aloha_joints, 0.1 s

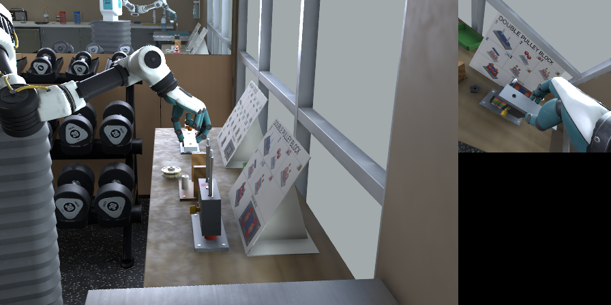R joints 10 64 109 48 -75 32, 470 -492 283, 1 0 -100, 97 -26 0, 26, tips 16 24 125, 23 66 126, 7 66 125, -10 43 56, -22 42 51. Torso joints 447. Base. Camera 59 -1771 661, 36 88 -30, 93 -37 2
[0.172, 1.113, 1.894, 0.844, -1.316, 0.554, 0.27, 0.016, 0.024, 0.125, 0.023, 0.066, 0.126, 0.007, 0.066, 0.125, -0.010, 0.043, 0.056, -0.022, 0.042, 0.051, 0.447, 0.000, 0.000, 0.000]

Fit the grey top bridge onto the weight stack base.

[0.309, 0.968, 1.824, 0.757, -1.429, 0.452, 0.12, 0.019, 0.050, 0.117, 0.022, 0.052, 0.121, 0.006, 0.055, 0.120, -0.010, 0.043, 0.056, -0.021, 0.041, 0.052, 0.447, 0.000, 0.000, 0.000]
